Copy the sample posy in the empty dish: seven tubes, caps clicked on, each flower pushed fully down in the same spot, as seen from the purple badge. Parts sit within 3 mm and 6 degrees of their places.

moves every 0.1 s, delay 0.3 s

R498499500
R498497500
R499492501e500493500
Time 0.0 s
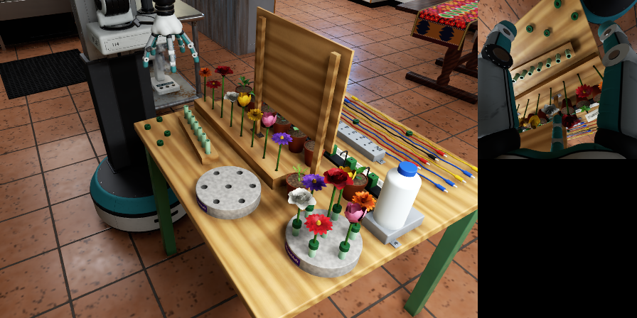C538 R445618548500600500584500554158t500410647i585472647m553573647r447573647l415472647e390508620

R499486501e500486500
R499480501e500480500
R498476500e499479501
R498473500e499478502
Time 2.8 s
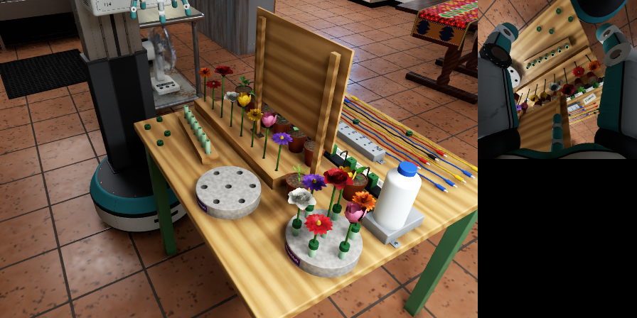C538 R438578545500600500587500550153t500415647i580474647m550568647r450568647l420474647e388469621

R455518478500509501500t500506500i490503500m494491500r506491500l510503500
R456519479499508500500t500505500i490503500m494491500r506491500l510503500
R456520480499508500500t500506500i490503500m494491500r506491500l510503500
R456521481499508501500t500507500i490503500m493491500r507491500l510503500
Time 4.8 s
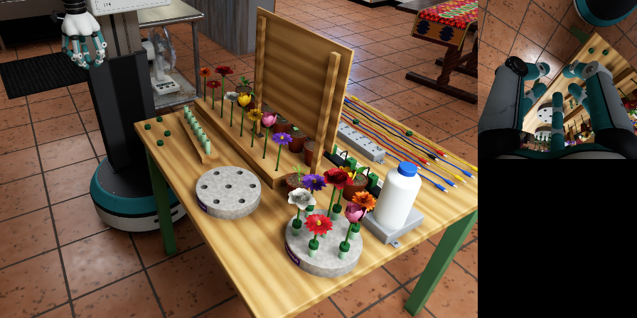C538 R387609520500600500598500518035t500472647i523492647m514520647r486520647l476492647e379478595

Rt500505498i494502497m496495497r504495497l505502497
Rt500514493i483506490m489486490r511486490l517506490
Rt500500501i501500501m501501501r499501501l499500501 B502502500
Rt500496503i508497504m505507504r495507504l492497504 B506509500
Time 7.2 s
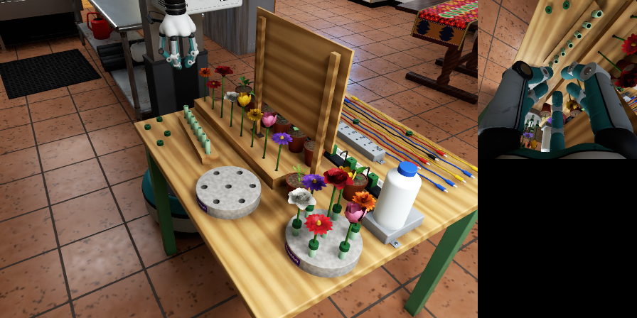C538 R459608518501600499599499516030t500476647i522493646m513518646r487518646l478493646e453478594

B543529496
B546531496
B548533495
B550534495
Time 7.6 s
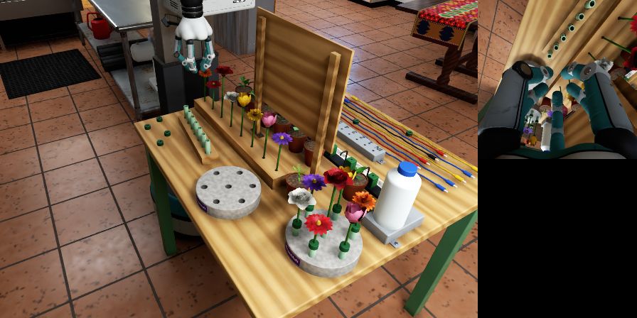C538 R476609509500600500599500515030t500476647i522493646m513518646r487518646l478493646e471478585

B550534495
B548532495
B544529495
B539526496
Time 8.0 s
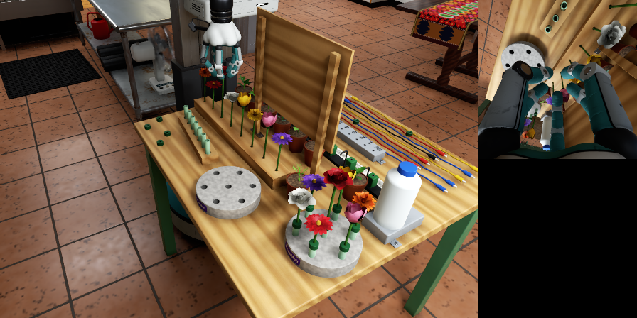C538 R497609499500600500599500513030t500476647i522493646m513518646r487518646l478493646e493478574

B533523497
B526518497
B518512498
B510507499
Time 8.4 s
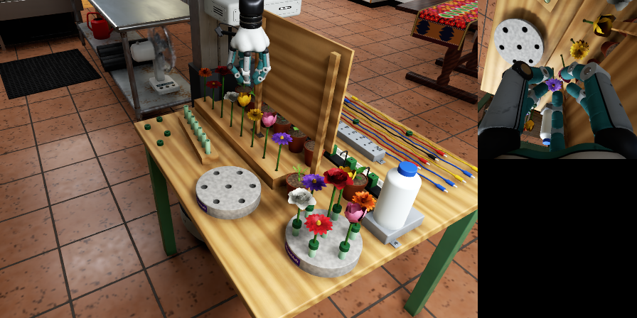C538 R514609489500600500599500512030t500476647i522493646m513518646r487518646l478493646e511478566

hold
hold
hold
hold
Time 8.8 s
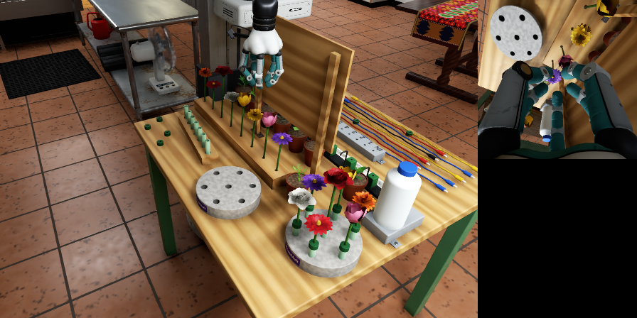C538 R519609487500600500599500512030t500476647i522493646m513518646r487518646l478493646e516478563

hold
hold
hold
hold
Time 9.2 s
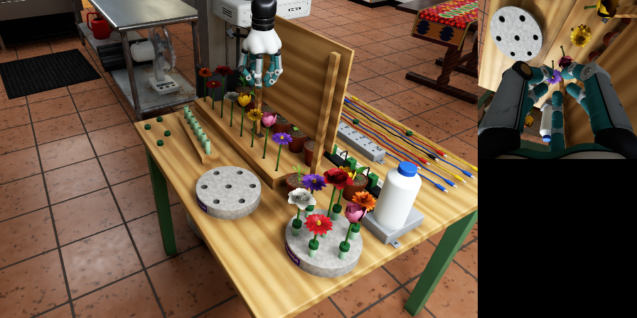C538 R519609487500600500599500512030t500476647i522493646m513518646r487518646l478493646e516478563

R492506503500503500500
R483515506500507500500
R474524509500510500500
R468528510500513500500
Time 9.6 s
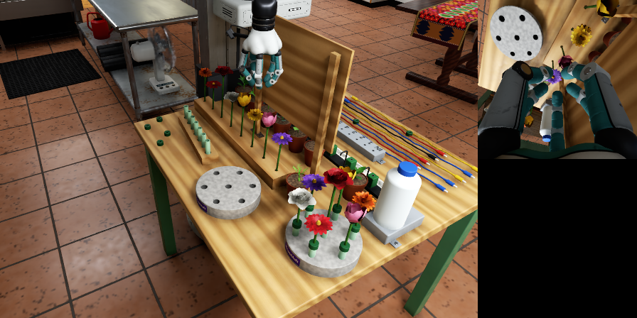C538 R519609487500600500599500511030t500476647i522493646m513518646r487518646l478493646e516478563

R464531511500514500500
R463532512500515500500
R464534512500515500500
R465534511500515500500
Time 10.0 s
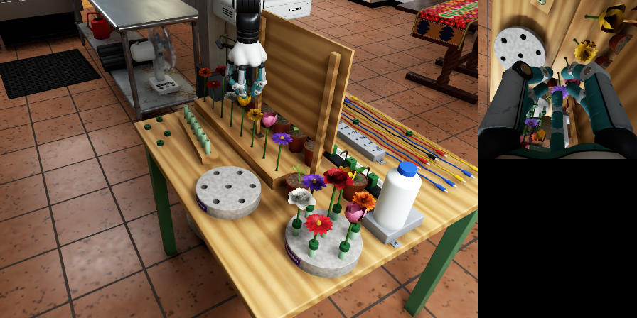C538 R505621491501600500600499493030t500476647i522493646m513518646r487518646l478493646e510482557

R467535511499514501500
R469536511499513501500
R471539510500513500500
R474541508500513500500
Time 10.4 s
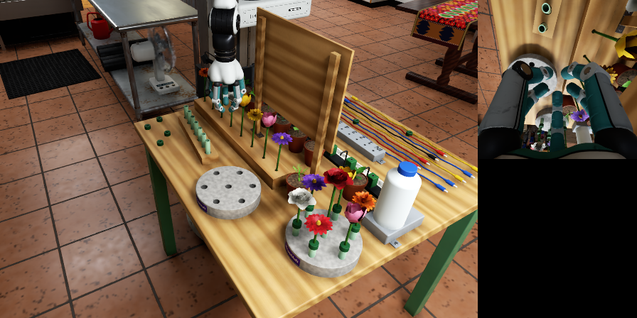C538 R490636495501600500596499471030t500476647i522493646m513518646r487518646l478493646e502488550

R479542507500511501500
R485539506500508501500
R492531505499505501500
R496522503499503500500
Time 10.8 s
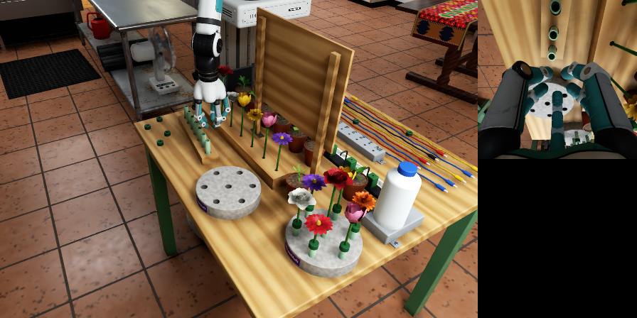C538 R479654498501600500589499454030t500476647i522493646m513518646r487518646l478493646e493500541

R499511502
R500502501500501500500
hold
hold
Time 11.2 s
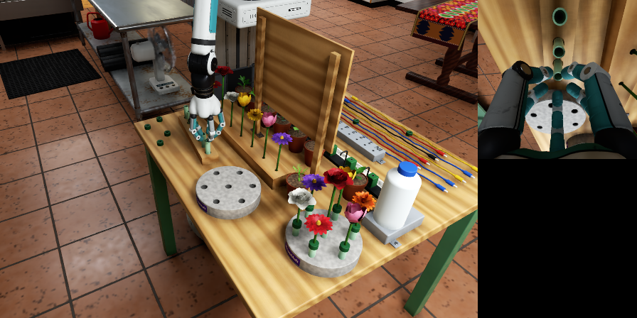C538 R477664499501600500586499450030t500476647i522493646m513518646r487518646l478493646e490507537

hold
hold
R501508501
R501517502
R501520502500500501500
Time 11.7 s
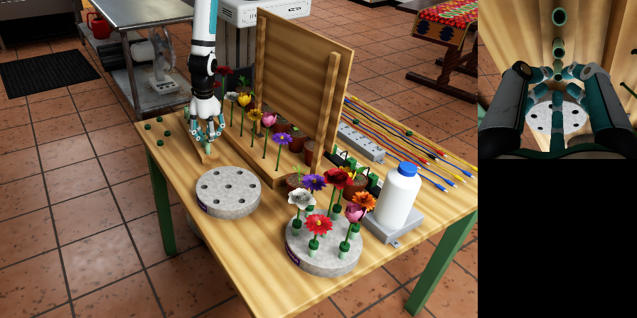C538 R477664499501600500586499449030t500476647i522493646m513518646r487518646l478493646e490508537

R500517501
R500510501
hold
hold
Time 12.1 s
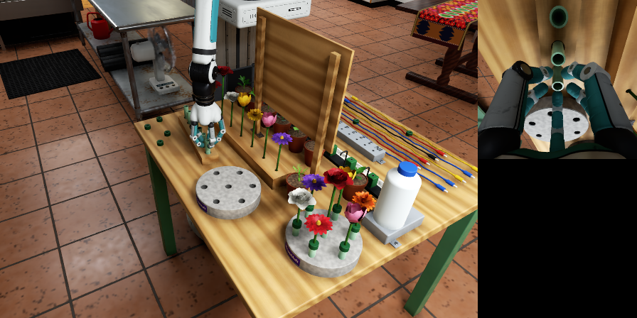C538 R477672499500600500586500449030t500476647i522493646m513518646r487518646l478493646e489514533

Rt500502500i499501500m499499500r501499500l501500500
Rt500505500i496502500m497496500r503496500l504501500
Rt500505500
Rt500505500i495501500m497496500r503496500l504502500
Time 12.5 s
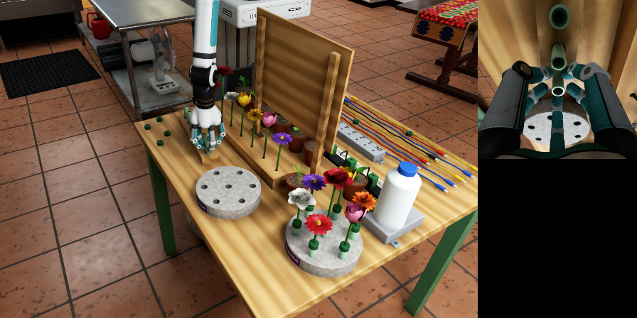C538 R477673499500600500586500449030t500476647i522493646m513518646r487518646l478493646e489515533

Rt500505500i495501500m497496500r503496500l504502500
Rt500505500i495501500m497496500r503496500l504502500
Rt500505500i495502500m497496500r503496500l505501500
Rt500501500i497501500m500499500r500499500l505501500
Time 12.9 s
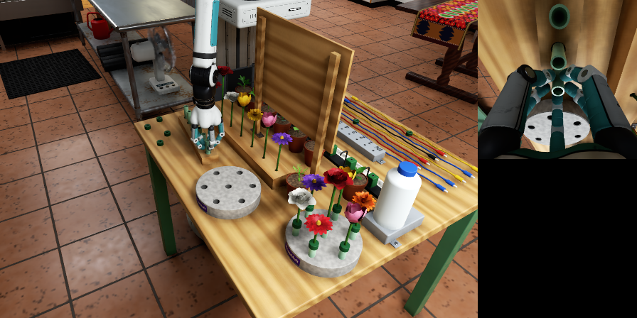C538 R477673499500600500586500449018t500483647i517494647m510514647r490514647l482495647e489515533

Rt500500499i500500499l505501500
Rt500505498i494502497m496494497r504495497l504501498
Rt500509496i490503494m493490494r507491494l508503494
Rt500510495i487504493m492489493r508489493l509503493
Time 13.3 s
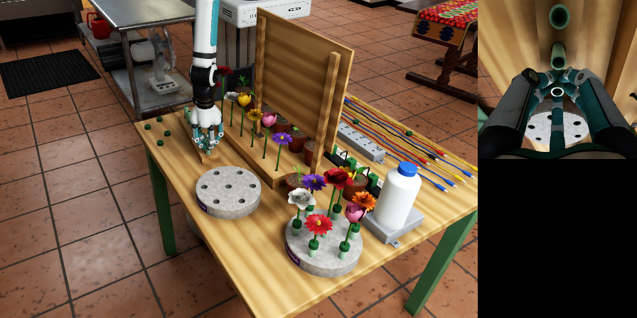C538 R477673499500600500586500449016t500484647i515495648m509513648r490513648l486495648e489515533

Rt500507496i490503495m494491494r506492495l508503495
hold
Rl507503496
hold
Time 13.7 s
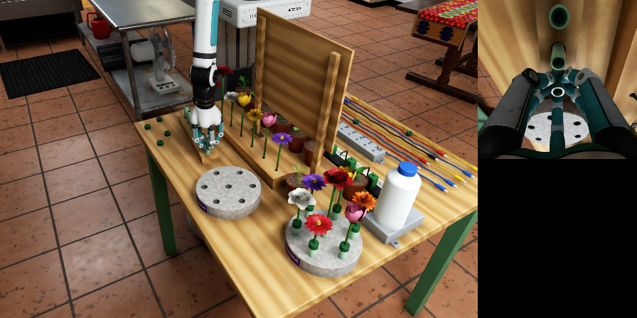C538 R477673499500600500586500449013t500486647i514495647m509512647r491512647l487496646e489515533

hold
R500488501
R501477501t500508496i490503494m493491494r507491494l508503495
R502471497
R505470492i489504494l509503495
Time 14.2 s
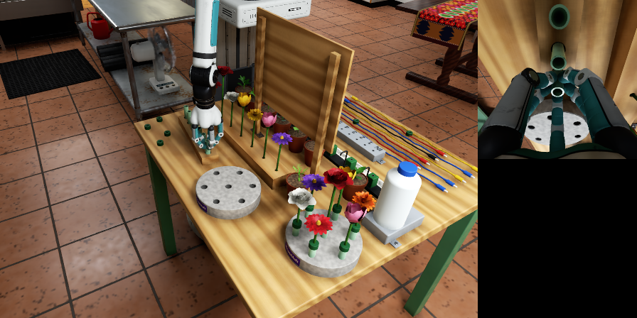C538 R477671499500600500586500449013t500486647i514495647m509512647r491512647l486496646e489513533

R511472479m493490494
R516475467
R520479459500501500500t500509496l509504495
R521482457i488503494m493489493r508490494
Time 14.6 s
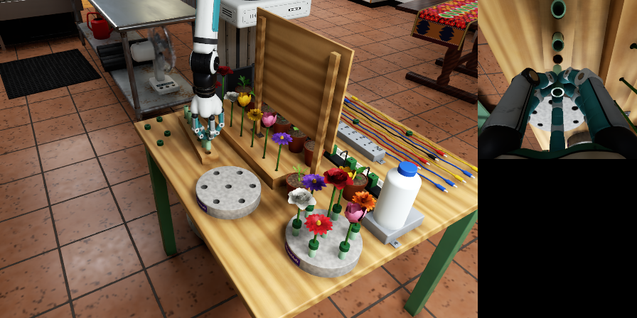C538 R479661497500600500586500449013t500486647i514495647m508512647r491512647l486496646e491506537

R521485457t500509495r508490493
R521485456500501499500
R522486456i488504493m492489492l510504494
R522487456r508489493
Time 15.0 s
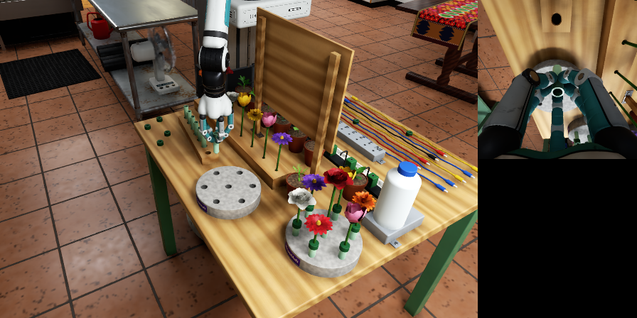C538 R488652476499600500585501448013t500486647i514495647m508512647r492512647l486496646e500506535

R522488456499501500500i487504493m492488492
R521489455t500510495l511504494
R521493457
R519497461
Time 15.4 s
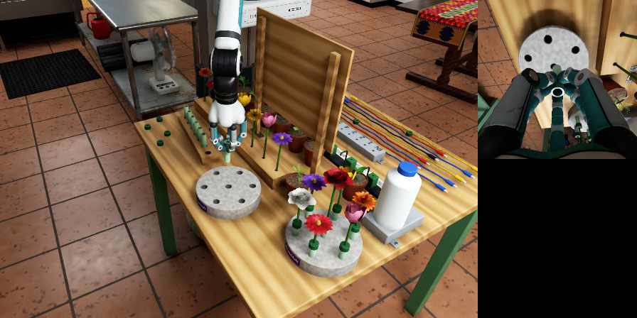C538 R497646457500600500585500447012t500486647i514495647m508512647r492512647l486496646e506513530

R515503471499501500500
R509507483
R504505493
hold
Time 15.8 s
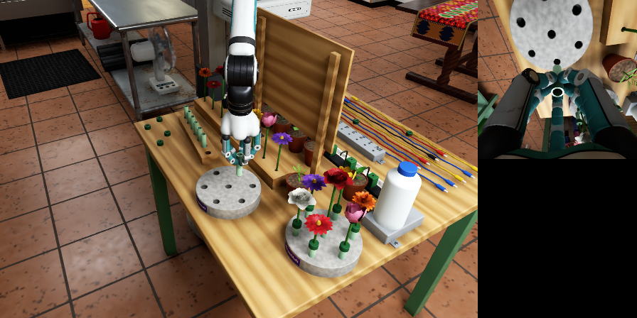C538 R505646440500600500584500446012t500486647i514495647m508512647r492512647l486496646e510525524

hold
hold
hold
hold
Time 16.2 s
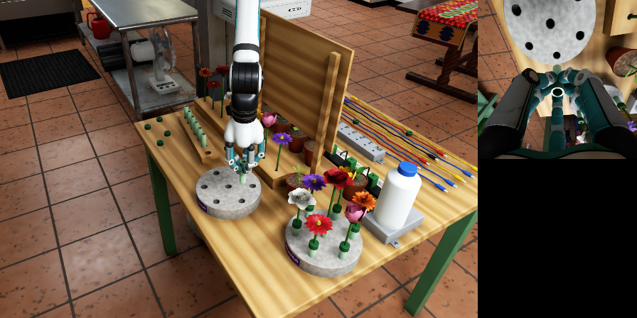C538 R506647438500600500584500446012t500486647i514495647m508512647r492512647l486496646e510528523

R500509501
R500519501
R499526502
R499526501
R499524502
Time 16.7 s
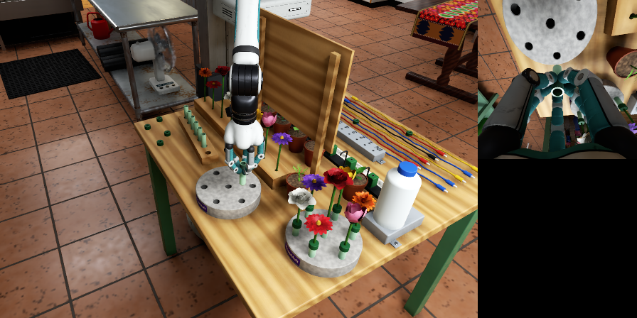C538 R506650438500600500584500446012t500486647i514495647m508512647r492512647l486496646e510529523

R500520501
R500516501
R500514501
R500514501
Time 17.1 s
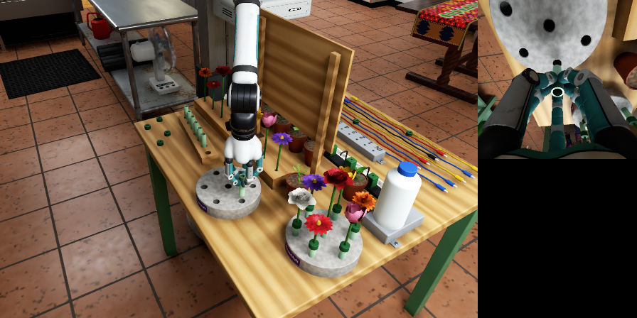C538 R506661438500600500584500446012t500486647i514495647m508512647r492512647l486496646e510537521

R500516501
R501516500
R501515500
R500509500
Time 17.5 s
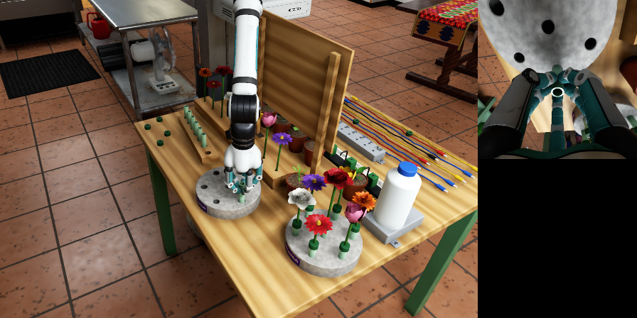C538 R506668438500600500584500446012t500486647i514495647m508512647r492512647l486496646e510543520

Ri487504492l510505494
hold
hold
Rt500505497i493502496m496494496r504495496l505502497
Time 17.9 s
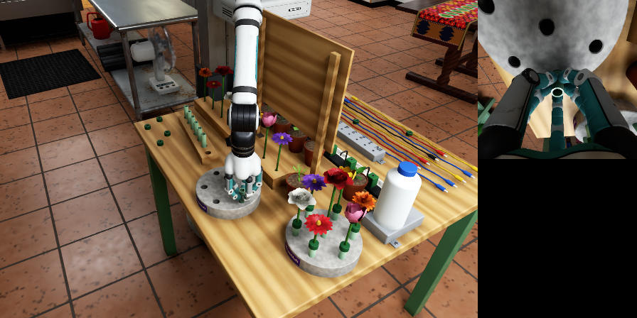C538 R506673438500600500584500446012t500486647i514495647m508511647r492512647l487496646e510548519

Rt500500501i500500501m500499500r500499500l500499500
Rt500499500m500501500r500501500
Ri501500500m500501500r500501500l499500500
Rt500500499m500501500r499501500
Rt500499500i501500499m501501500r499501500l498500500
Rt500495499i504498499m503504499r497504500l495499500
Rt500494499i505498499l495498500
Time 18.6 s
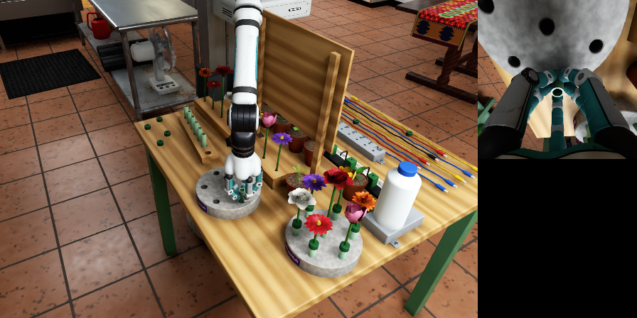C538 R506673438500600499584500446016t500484648i516495648m509513647r491513647l485495646e510549519

Rt500496499i503499499
Rt500499500i501500500m501501500r499501500l499500500
R500492502t500498500i502499500m502502500r498503499l497499500
R500480502i503499500m502502500
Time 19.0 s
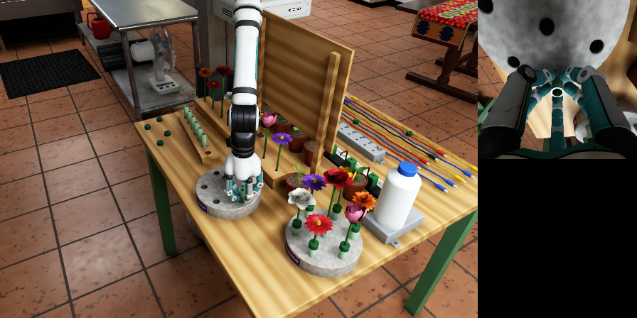C538 R506673437500600499584500446023t500480647i518494646m511515646r489515647l482494646e510549519

R498471505r498502500
R495470512
R490476524501499500500
R483483538501498500500
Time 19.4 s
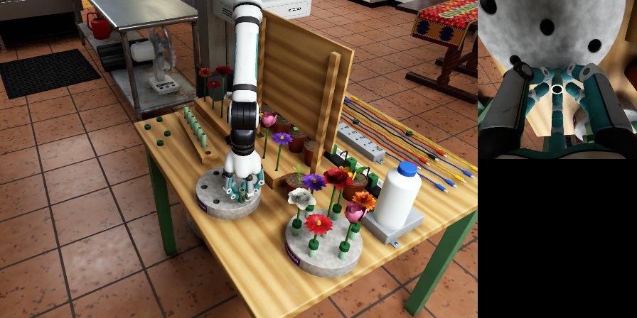C538 R506668438500600499584500446029t500477647i521493646m513518646r487518646l478493646e510542520

R478490548
R476493552500499500500
R476496553500498500500
R476498553
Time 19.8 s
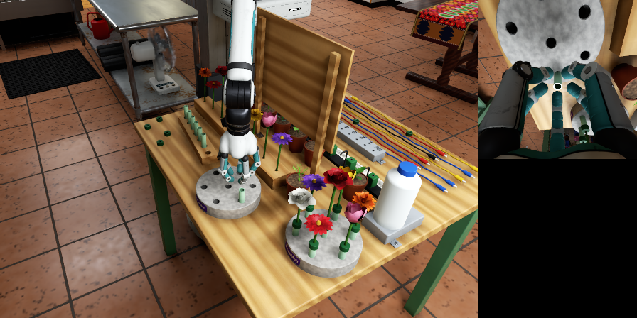C538 R500659450500600500585500447031t500477647i523492646m514519646r486519647l478493646e506524525

R476499552501499500500
R476499552501499500500
R476499552501498500500
R477501552
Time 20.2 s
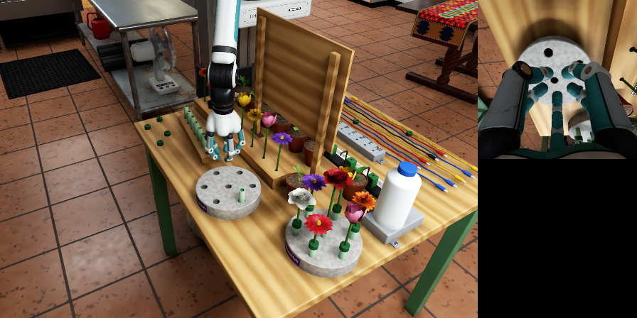C538 R491658469500600499586499449031t500477647i523492646m514519646r486519647l478493646e501514530

R477503551500499500500
R478506550500498500500
R482510541
R488513528
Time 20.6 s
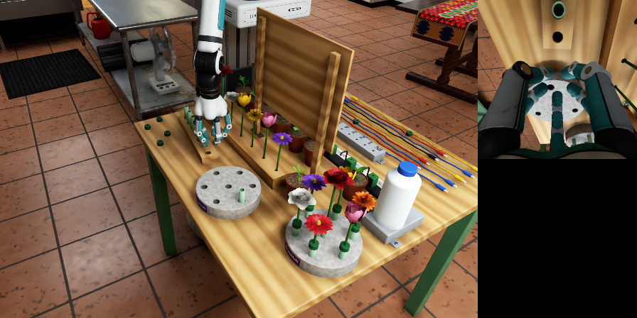C538 R481659491500600500587499451031t500477647i523492646m514519646r486519647l478493646e494506537

R493511515
hold
R500501501
hold
